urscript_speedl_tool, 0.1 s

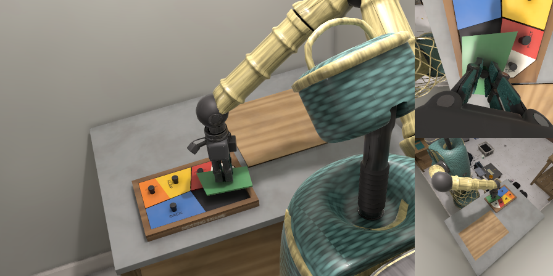R -99 1032 1075, 1 100 0, 5 0 100, 15. Camera 1129, -9 64 77, 99 14 0

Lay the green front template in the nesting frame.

speedl(in_tool([0.049, -0.037, 0.054, -0.01, -0.04, -0.38]), a=5)
rq_move(255)
